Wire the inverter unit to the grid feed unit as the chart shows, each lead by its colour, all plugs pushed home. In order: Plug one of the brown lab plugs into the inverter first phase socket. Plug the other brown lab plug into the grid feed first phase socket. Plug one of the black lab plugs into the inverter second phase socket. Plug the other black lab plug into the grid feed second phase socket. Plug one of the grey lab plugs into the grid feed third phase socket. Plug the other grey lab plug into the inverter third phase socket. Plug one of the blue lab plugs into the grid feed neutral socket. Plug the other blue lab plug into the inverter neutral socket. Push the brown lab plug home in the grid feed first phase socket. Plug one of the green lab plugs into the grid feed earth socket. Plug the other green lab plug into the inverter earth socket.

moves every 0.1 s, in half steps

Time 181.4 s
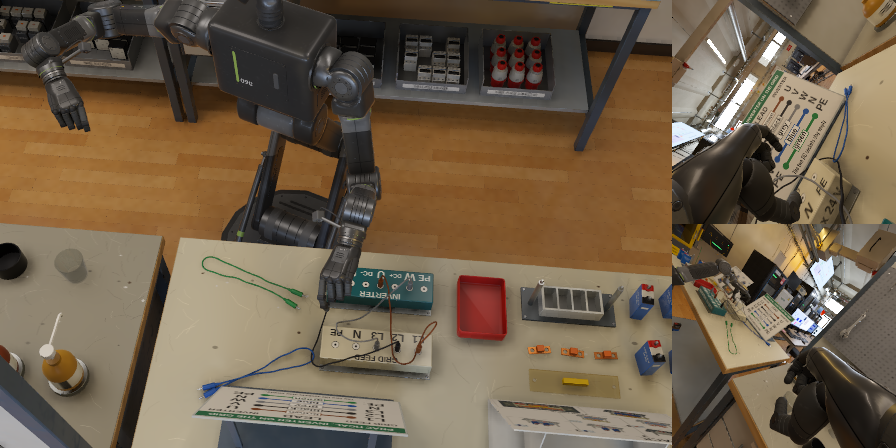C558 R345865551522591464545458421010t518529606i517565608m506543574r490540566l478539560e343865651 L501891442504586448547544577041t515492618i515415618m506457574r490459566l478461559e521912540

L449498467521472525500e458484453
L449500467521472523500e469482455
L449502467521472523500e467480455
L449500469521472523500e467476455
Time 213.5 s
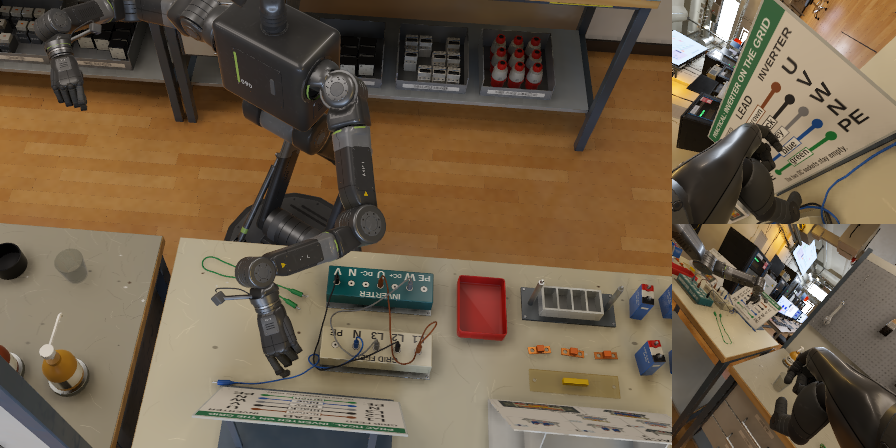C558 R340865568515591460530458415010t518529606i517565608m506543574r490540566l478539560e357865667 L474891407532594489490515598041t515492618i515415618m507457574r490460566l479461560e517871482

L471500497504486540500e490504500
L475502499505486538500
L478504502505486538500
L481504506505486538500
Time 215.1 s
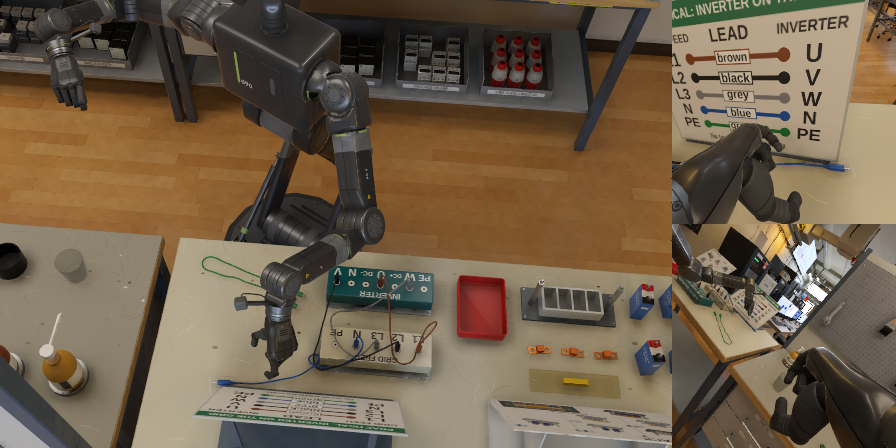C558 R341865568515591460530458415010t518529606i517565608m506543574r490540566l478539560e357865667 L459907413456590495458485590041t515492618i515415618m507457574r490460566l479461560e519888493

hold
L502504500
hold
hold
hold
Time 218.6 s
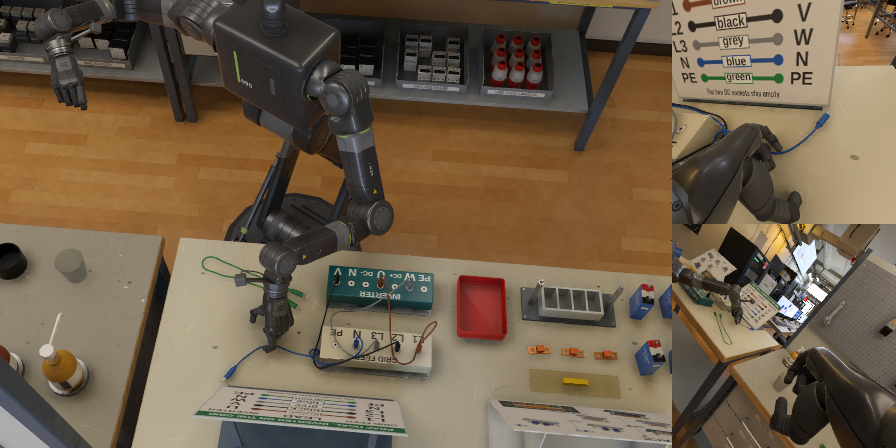C558 R341865569515591460530458415010t518529606i517565608m506543574r490540566l478539560e357865667 L455924437456589494458485590042t515492618i515414618m507457574r490460566l479461560e526901509

L495502536
L495502536
L495502538
L495502538i500501501
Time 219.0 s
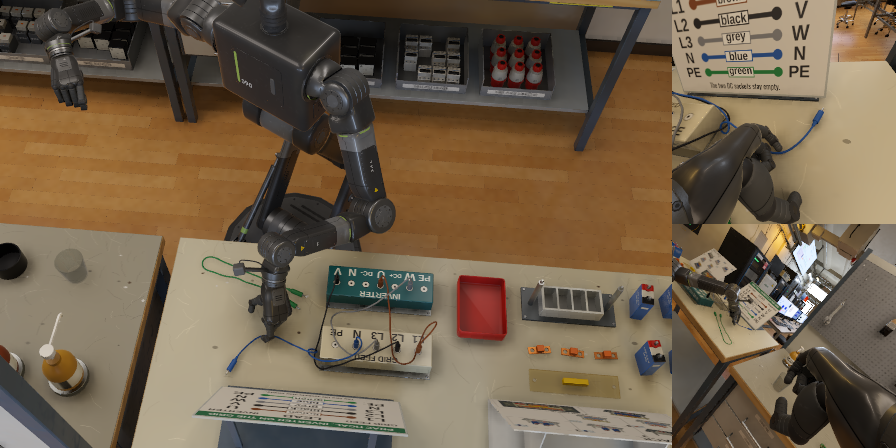C558 R341865569515591460530458415010t518529606i517565608m506543574r490540566l478539560e357865667 L454924444456589494458485590042t515492618i515414618m507457574r490460566l479461560e527902512

L494500534
L496492523
L498482513i500502500
L500460502i500501500
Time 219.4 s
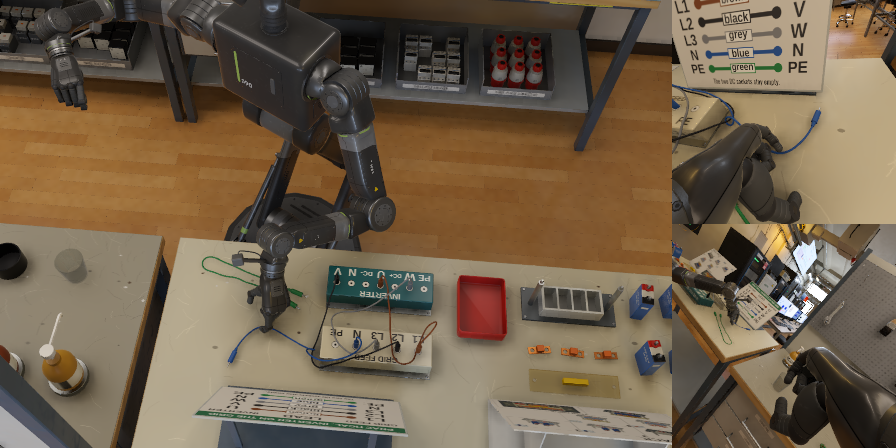C558 R341865569515591460530458415010t518529606i517565608m506543574r490540566l478539560e357865667 L453923449456589495458485590041t515492618i515415619m507457574r490460566l479461560e527903513

L500444500i500500499
L500438500
L500450502
L500468500
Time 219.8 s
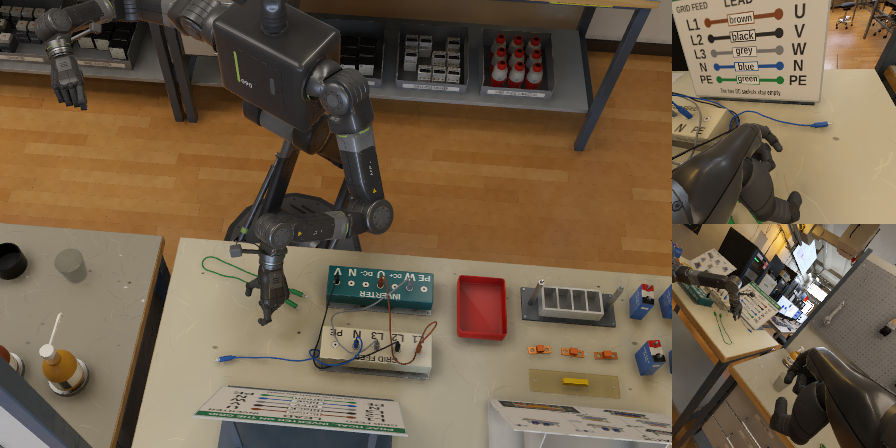C558 R341865569515591460530458415010t518529606i517565608m506543574r490540566l478539560e357865667 L453913449456589495458485590041t515492618i515415618m507457574r490460566l479461560e525901510

hold
hold
hold
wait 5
L496496491500506500500t500495492i501505491
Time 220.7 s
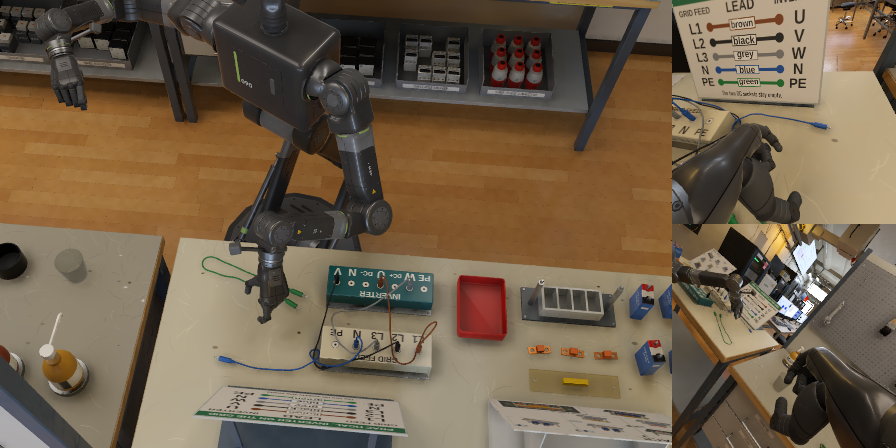C558 R341865569515591460530458415010t518529606i517565608m506543574r490540566l478539560e357865667 L452911449456589495458484590041t515492618i515415618m507457574r490460566l479461560e525901509

L490490481498514500500t501489489i502511490
L483482466494524499500t501489490i502511491
L478478457492532500500t501490495i501510497e506474466
L473478452492538500500t501491498e503470463
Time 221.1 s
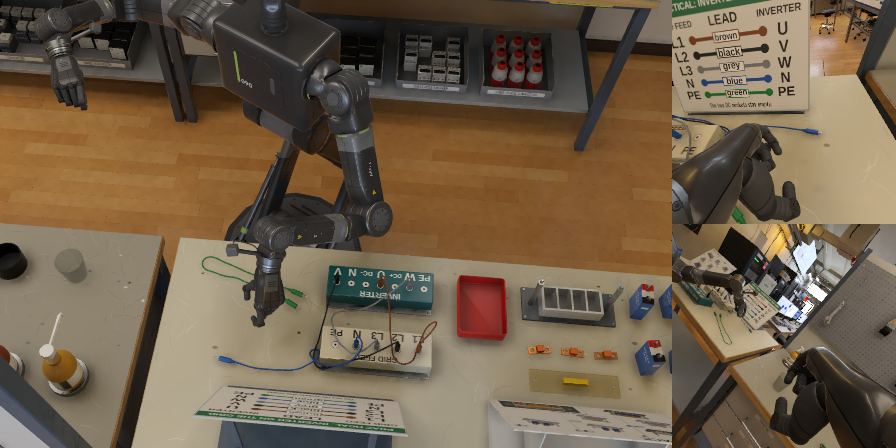C558 R341865569515591460530458415010t518529606i517565608m506543574r490540566l478539560e357865667 L449909445456590498471487595023t516480607i517427608m507457574r490460566l479461560e525898505

L472482450492538500500t501491500i500505500e500470465
L470486451492540500500i501505500
L470490451490540500500t500503499i501504498m500500499r500500499
L471498453490538500500t500504500i500502500m500499500r500500501
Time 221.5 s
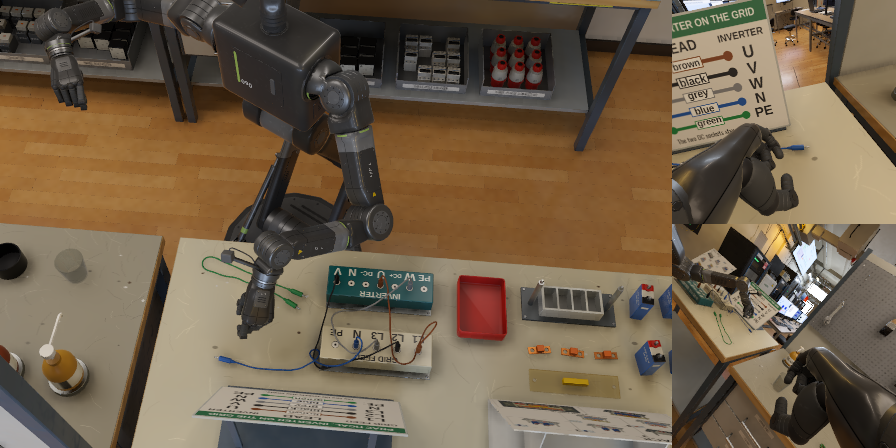C558 R341865568515591460530458415010t518529606i517565608m506543574r490540566l478539560e357865667 L444906436457590505497493600012t517472607i518434607m507457574r490460566l479461560e524892499

L473504452490538502500t500500499i500501501r500500501
L475512452492536501500t500497500i500501501r500500501
L477520455492532501500t500496500i500501500
L481540463494522499500t500495498i501506497m500500499r500500498l500500499
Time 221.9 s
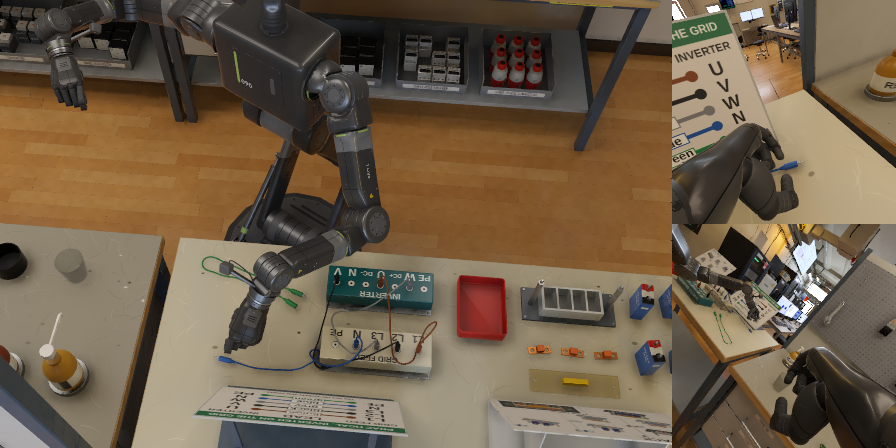C558 R341865568515591460530458415010t518529606i517565608m506543574r490540566l478539560e357865667 L439908427459590510520498598012t517473606i518435608m507456574r490460567l479461560e521889494

L487556474496514501500t500499500i500500499m499500500r500500499l501500500
L493556483498506500500t500498499i500503499m500500499
L498544490t500501501i499497501m500500501l500500501
L501524494
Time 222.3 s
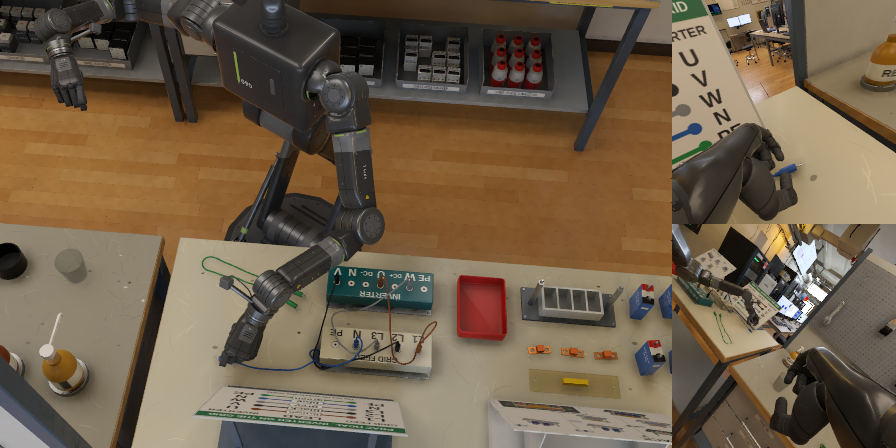C558 R340865568515591460530458415010t518529606i517565608m506543574r490540566l478539560e357865667 L437917423460591512527499596008t517470605i518437607m506456574r490460566l479461559e518889495

hold
Li500499501
hold
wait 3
L502498502
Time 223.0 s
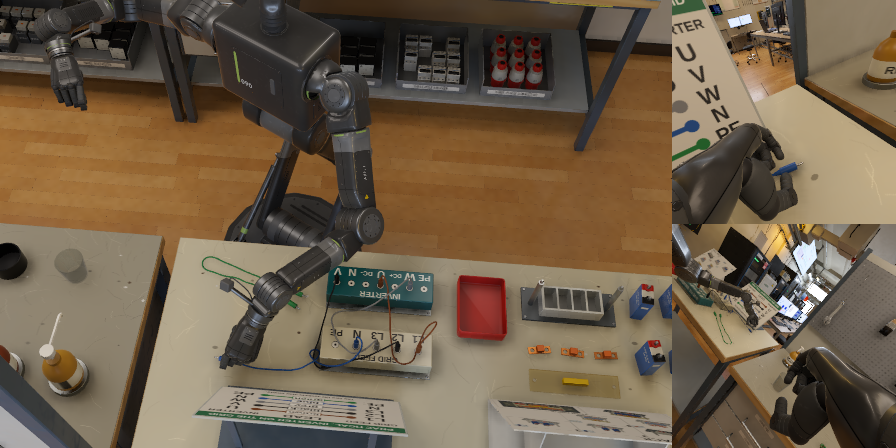C558 R341865568515591460530458415010t518529606i517565608m506543574r490540566l478539560e357865667 L437919422459591511526500597010t517471606i518435608m506456575r490460566l478461560e518890495

hold
hold
hold
L501508494
L498520488
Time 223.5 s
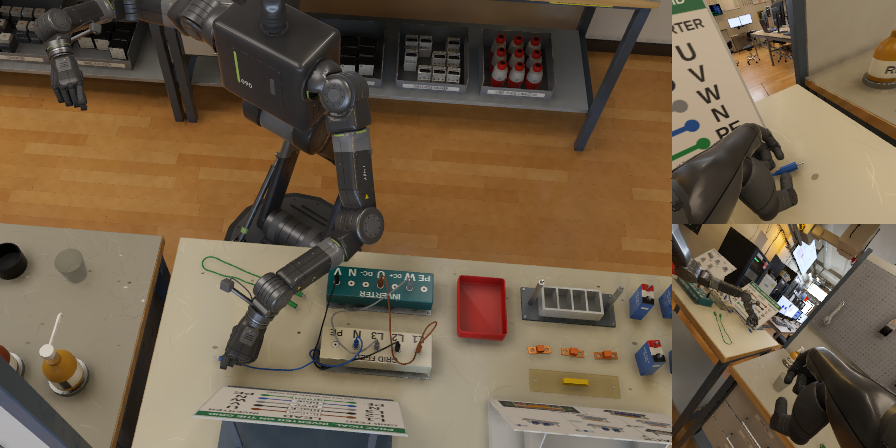C558 R341865568515591460530458415010t518529606i517565608m506543574r490540566l478539560e357865667 L437920422460591511526500597010t517471606i518435608m506456575r490460566l478461560e518890495

L495530485
L495534485
L498530490
L501526496
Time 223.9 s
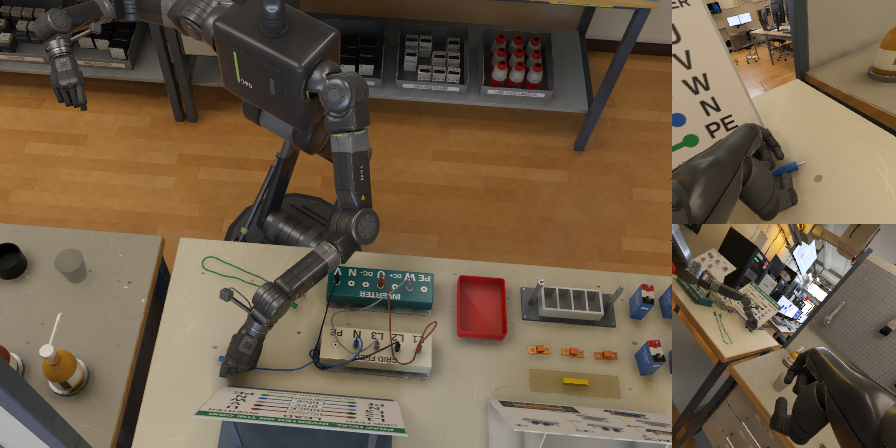C558 R340865568515591460530458415010t518529606i517565608m506543574r490540566l478539560e357865667 L436926420459591512526499596010t517471606i518435608m506456575r490460566l478461560e516890495

L502520500
L502518500
L502512500
L502508500
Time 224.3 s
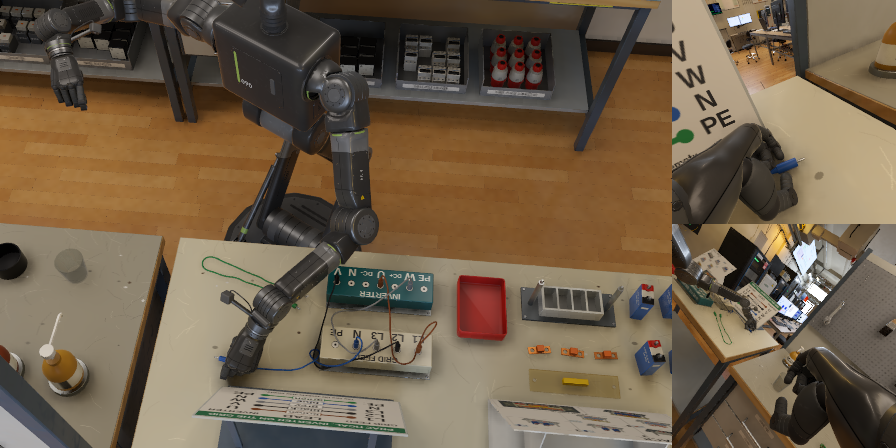C558 R341865568515591460530458415010t518529606i517565608m506543574r490540566l478539560e357865667 L436929420459591511526500596010t517471606i518435608m506456575r490460566l478461560e515891496

hold
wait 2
Lt500496501i500505500
hold
hold
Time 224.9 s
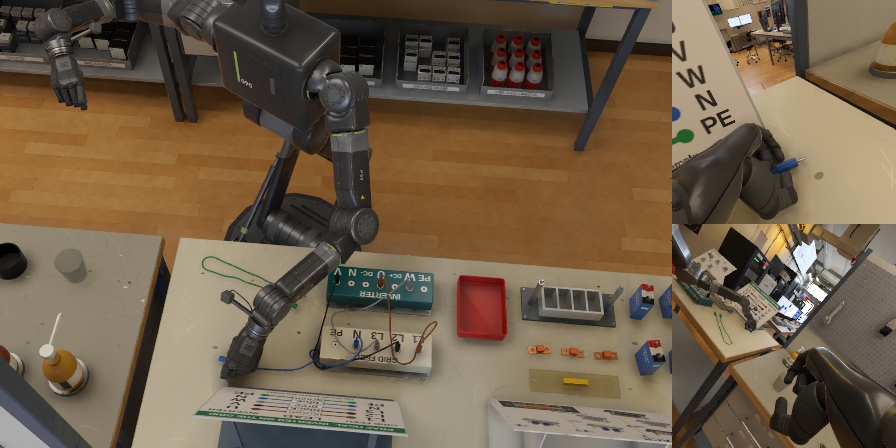C558 R341865569515591460530458415010t518529606i517565608m506543574r490540566l478539560e357865667 L436929420459591511526500597007t518469606i518438608m506456575r490460566l478461560e515891496

Lt500497500i501505500
Li501505500
hold
Lt499499499i500502499m500500499l500500499
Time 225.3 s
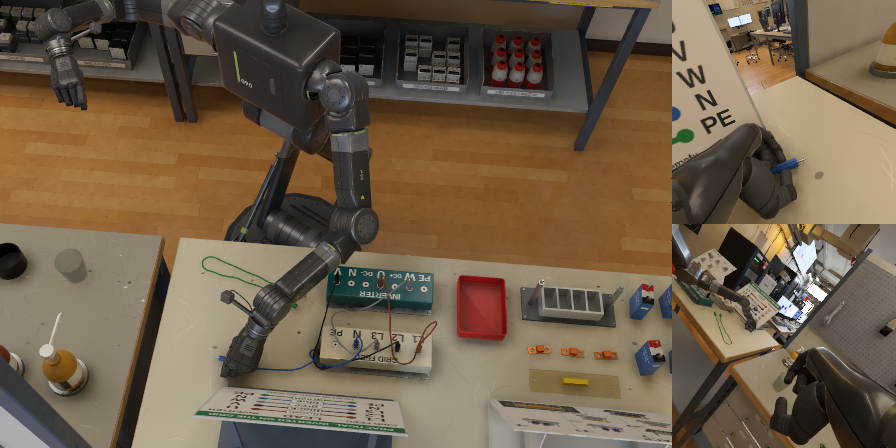C558 R341865569515591460530458415010t518529606i517565608m506543574r490540566l478539560e357865667 L436929420459591511526500597003t518467606i519442608m506456575r490460566l478461560e515891496

Lt500492495i501508495m500500497r500500498l501500498
Lt501485492i502513491r500500497l501500497
Lt502484492i503514491m500500497
Lt502484492i503515491m500500497r500500497l501500497
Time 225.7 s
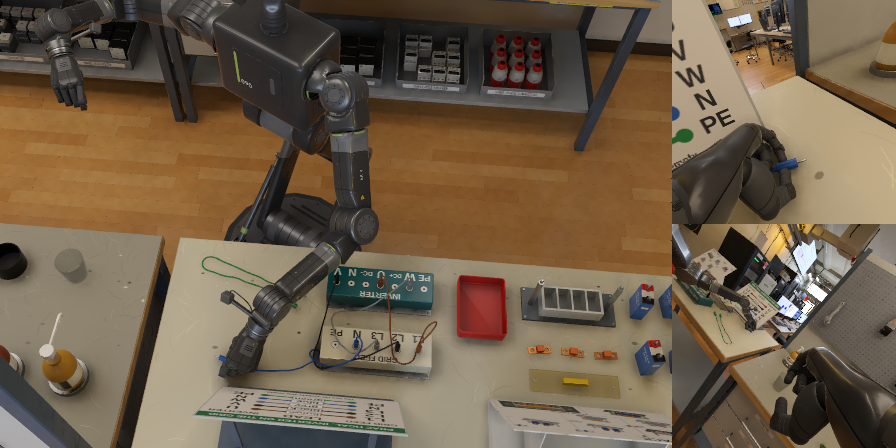C558 R341865568515591460530458415010t518529606i517565608m506543574r490540566l478539560e357865667 L436929420459591511526500597001t518465605i521443607m507456572r490460563l479461557e515891496

Li501516491m500500497r500500497
Lm500500497l501500498
Lm500500497r500500497l500500498
hold
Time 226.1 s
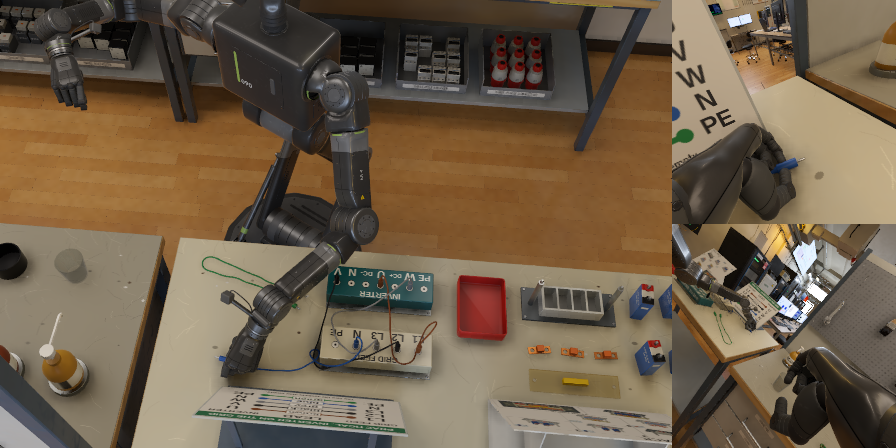C558 R341865568515591460530458415010t518529606i517565608m506543574r490540566l478539560e357865667 L436929420459591511526500597000t518465605i519444607m507456568r490460560l479461555e515891496

Lt502484491m500500497r500499497l500500498
L500502502
L500496502m500500497l500499498
L502484502
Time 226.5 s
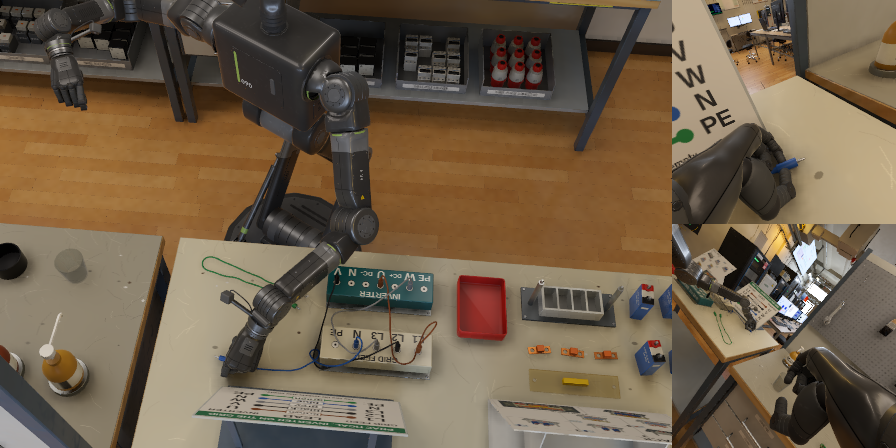C558 R341865568515591460530458415010t518529606i517565608m506543574r490540566l478539560e357865667 L436929420460591511526500597000t518465606i519444607m507456564r491459557l479460552e515891496

L502466500t502486493i503514492m500499498r499499499
L502452498t501490495i502510494m500499498l500499499
L502452500t500494497i501507496r499499499
L502460500r500499499l500499499
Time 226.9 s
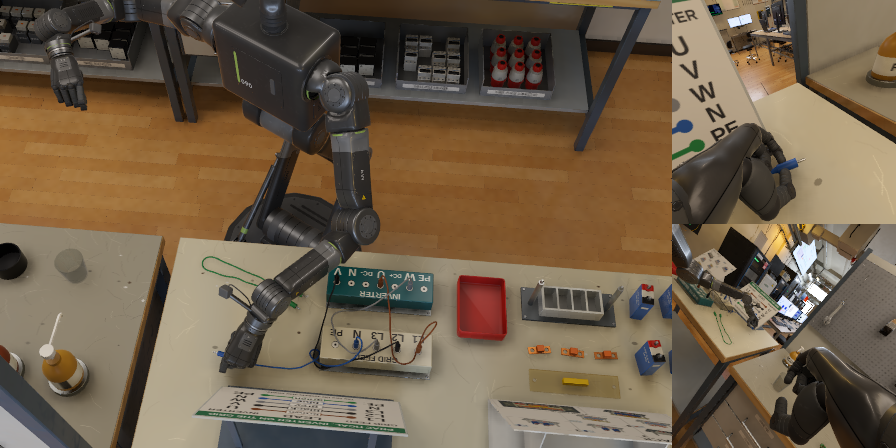C558 R340865568515591460530458415010t518529606i517565608m506543574r490540566l478539560e357865667 L436921420460591511526500597001t518465606i519444608m507455562r490458556l478459551e516890495

L502474500t501493497l500499499
L502486500r500498499
hold
hold
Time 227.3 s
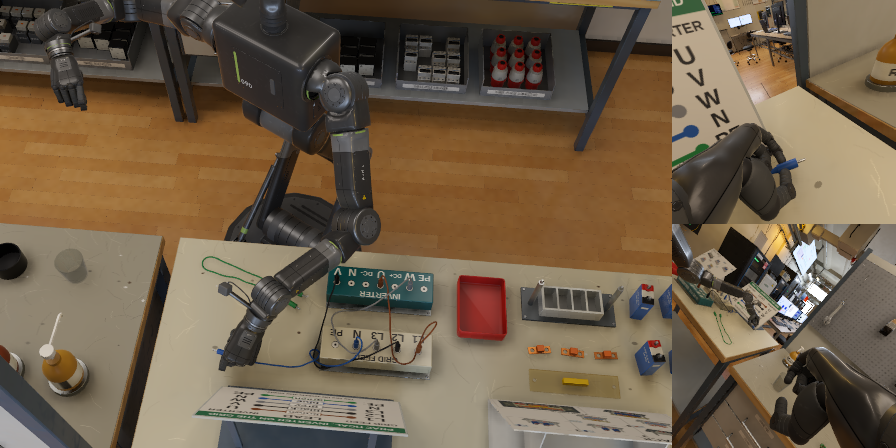C558 R340865568515591460530458415010t518529606i517565608m506543574r490540566l478539560e357865667 L436918420459591511526500597002t518466606i519443608m507455562r490457555l478458550e516889494

hold
L513482502
L525464503
L544436506498500500500
L559420511498502498500
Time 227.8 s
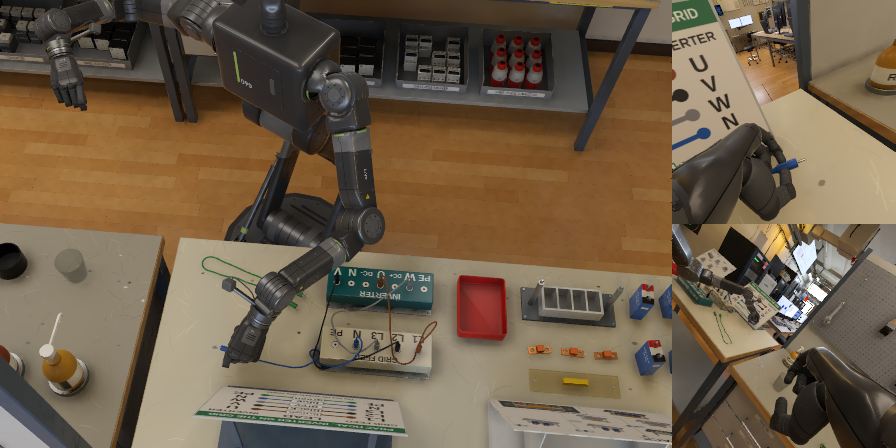C558 R340865568515591460530458415010t518529606i517565608m506543574r490540566l478539560e357865667 L440913420459591511526500597002t518466606i519443608m507455562r490456555l478458550e520888494

L570410517491508498500t501492496m500500501e574470492
L573414521485514495500t501490495i502509494
L566430524478520492500t501488494i502511493
L555446524473522489500t502487493i503513492
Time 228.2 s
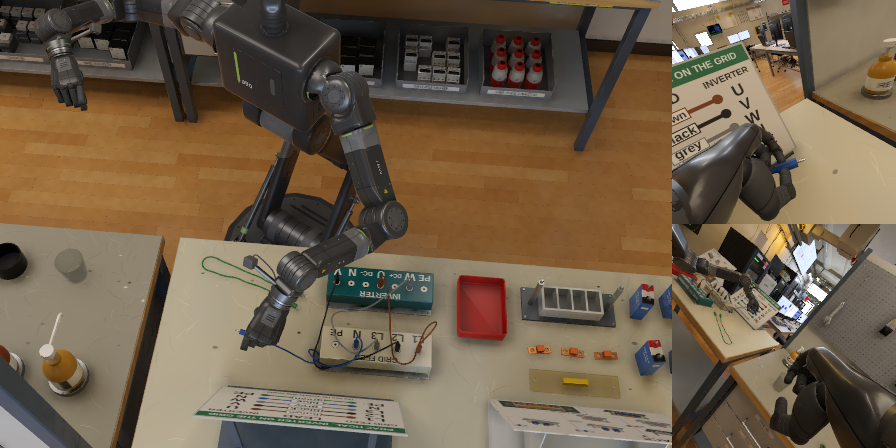C558 R341865568515591460530458415010t518529606i517565608m506543574r490540566l478539560e357865667 L453897424463593505533508594001t518465606i519444607m507455563r490456555l478458550e534882493

L547464524471524489500t502485492i503514491
L541470523471526489500t502484491i503515490
L541474523469528488500t501488494i502512493
L539476523469528488500t501493497i502508496m500500499
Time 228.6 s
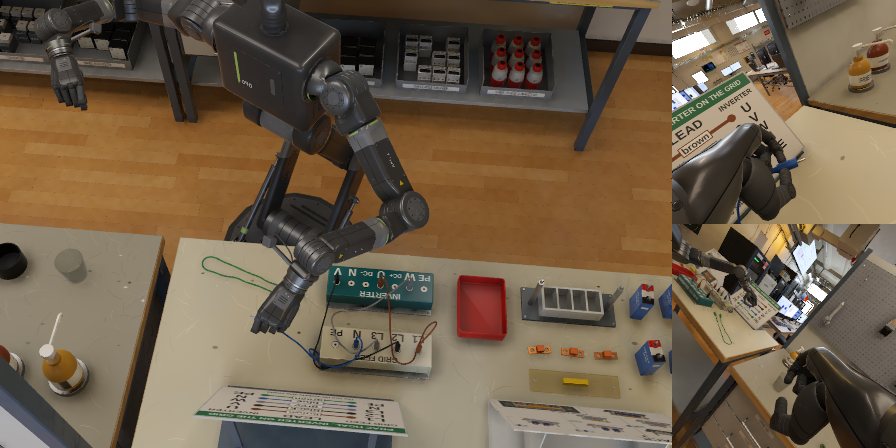C558 R341865568515591460530458415010t518529606i517565608m506543574r490540566l478539560e357865667 L461891428471595492549522584001t518465606i520444607m507455563r490456555l478458550e547878497

L541482525469526488500i500507496
L542486527470526490500
L542490529470526490500
L542490529470526490500
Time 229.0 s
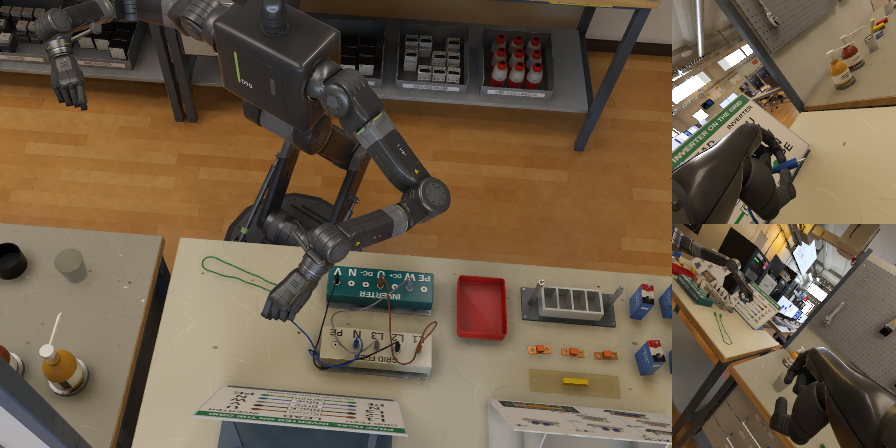C558 R341865568515591460530458415010t518529606i517565608m506543574r490540566l478539560e357865667 L469888433476594477565534568001t518466606i519444607m507455562r490456555l478458550e560871503

L542492531469526488500
L542492531469528488500
L540494531469528488500
L540496531469528488500t501492496i501508496m500500501
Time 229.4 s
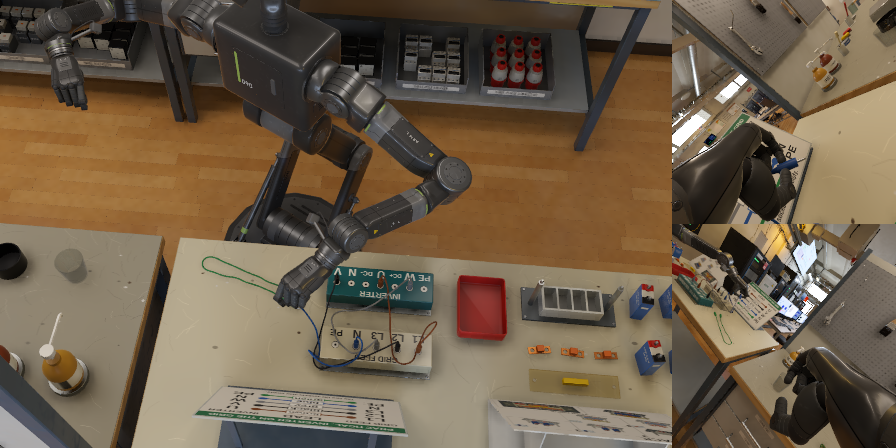C558 R341865568515591460530458415010t518529606i517565608m506543574r490540566l478539560e357865667 L477886438478590462578540548001t518466606i519444607m507455562r490456555l478458550e572862511

L540502531469526488500t501490495i501509495
L540504531469524488500t501488494i502511494
L540504531469524488500t502487493i503512493
L540504531469526488500t502485492i503514491
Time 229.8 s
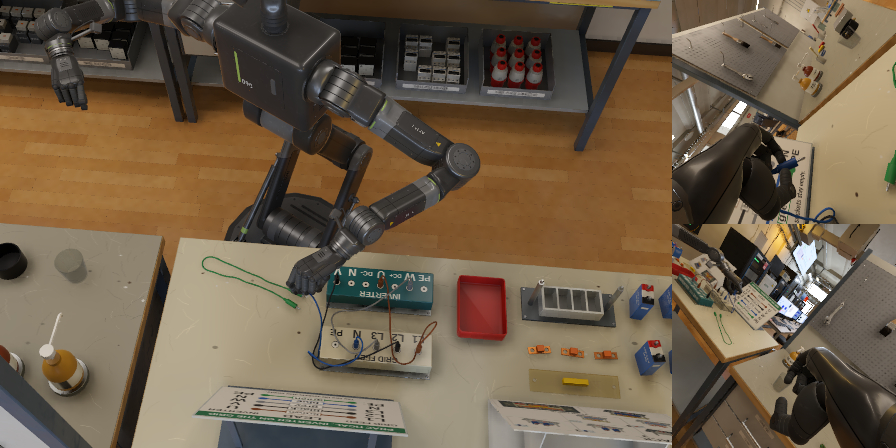C558 R341865569515591460530458415010t518529606i517565608m506543574r490540566l478539560e357865667 L485886444477582447588541525001t519465606i519444607m507455563r490456555l478458550e578864522

L542504529469526488500t502487493i503512492
L542504529469526488500t501486492i503514491
L542506531469526488500t501484491i503515490
L540508531469528486500t501486492i503514491
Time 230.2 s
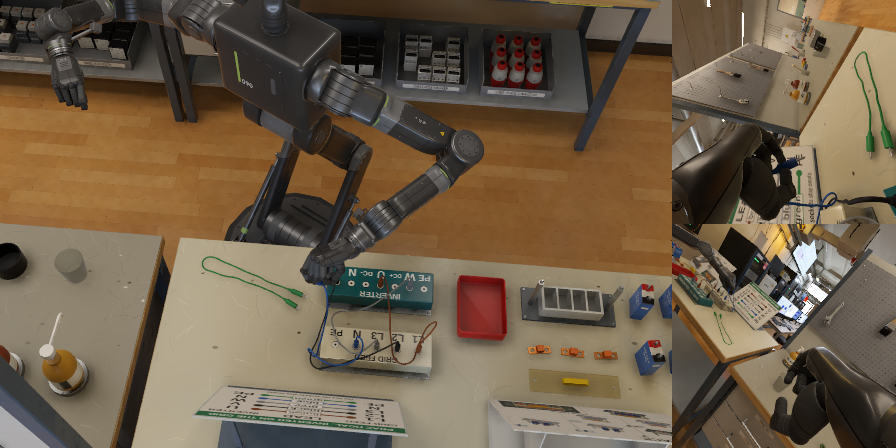C558 R341865569515591460530458415010t518529606i517565608m506543574r490540566l478539560e357865667 L493886450474572436593536502001t519465606i519444607m507455563r490456555l478458550e581867535

L540508531469528486500t502485492
L540508529467528486500t502484491i503515490
L540508529467526488500
L542510529467526488500
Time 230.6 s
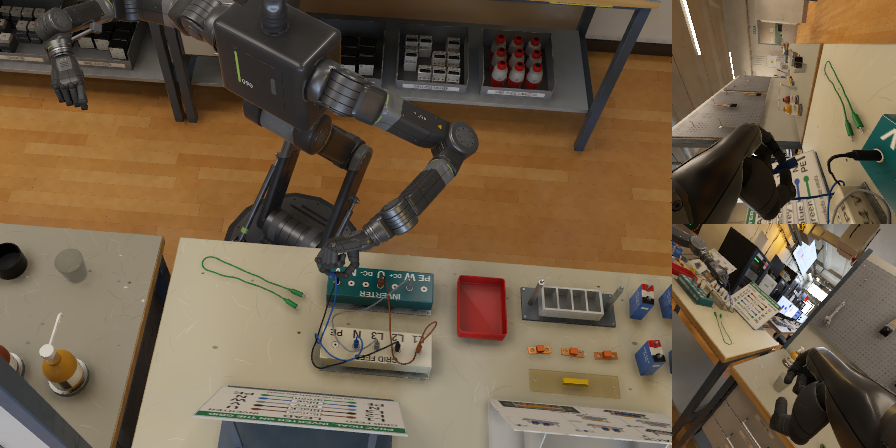C558 R341865569515591460530458415010t518529606i517565608m506543574r490540566l478539560e357865667 L501887456467560427594526479000t519465606i519444607m507455563r490456555l478458550e579875548

L542510531469528488500
L542510529469528486500
L540512527469526488500
L535518524471522489500
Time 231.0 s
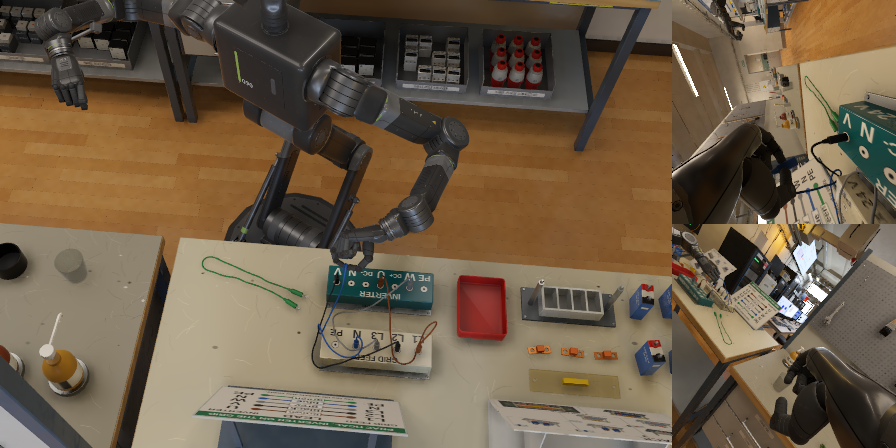C558 R341865569515591460530458415010t518529606i517565608m506543574r490540566l478539560e357865667 L508889463459547422590511459000t519465606i519444607m507455563r490456555l478458550e576882557

L525532516480516492500e487514529
L514542508489510494500t501486493i503514492e491510518
L504544501t501491495i502510494m500500499
L500534500t500494497i501507496
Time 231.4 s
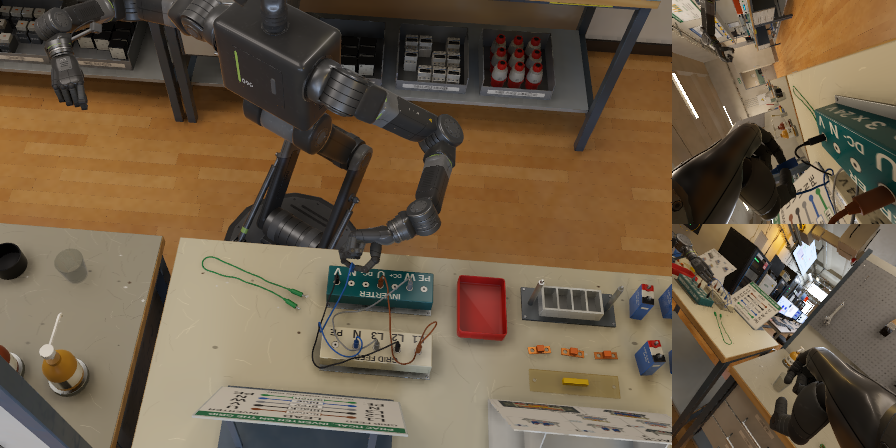C558 R341865569514591460530458415010t518529606i517565608m506543574r490540566l478539560e357865667 L512895465454541421587503451001t519465606i519444607m507455563r490456555l478458550e573885561

L500518498
hold
hold
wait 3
L497500496
